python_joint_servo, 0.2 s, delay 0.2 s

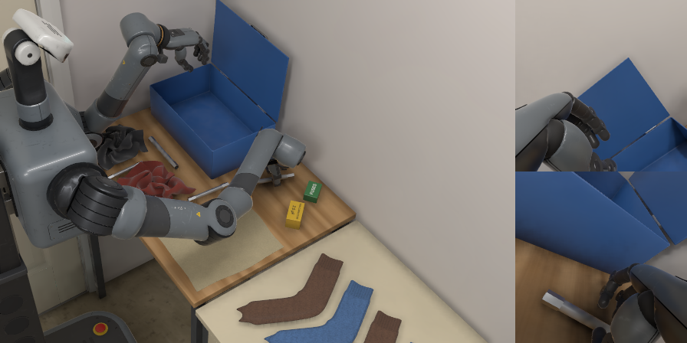R joints 53 18 -44 58 66 -58 -37, 680 -9 811, 3 -3 -100, 38 92 -1, 13, tips 17 26 107, 26 67 109, 6 44 75, -13 41 67. L joints 25 13 -7 134 -1 -103 21, 546 216 1115, 33 2 -94, -94 -7 -33, 24, tips 17 -26 123, 25 -67 125, 6 -67 124, -14 -67 121. Torso joints 655. Base. Camera -208 -1134 2242, 42 57 -70, 84 -54 7
right.servo_j([0.921, 0.307, -0.760, 1.019, 1.159, -1.006, -0.638])
right.gripper.move(0.013)
right.move_thumb(0.017, 0.026, 0.107)
right.move_index(0.026, 0.067, 0.109)
right.move_middle(0.006, 0.044, 0.075)
right.move_ring(-0.013, 0.041, 0.067)
left.servo_j([0.443, 0.227, -0.127, 2.337, -0.018, -1.790, 0.364])
left.gripper.move(0.024)
left.move_thumb(0.017, -0.026, 0.123)
left.move_index(0.025, -0.067, 0.125)
left.move_middle(0.006, -0.067, 0.124)
left.move_ring(-0.014, -0.067, 0.121)
torso.move(0.655)
base.move(0.000, 0.000, 0.000)

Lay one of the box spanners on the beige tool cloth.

right.servo_j([0.918, 0.296, -0.764, 0.994, 1.159, -0.988, -0.651])
left.move_index(0.026, -0.067, 0.125)
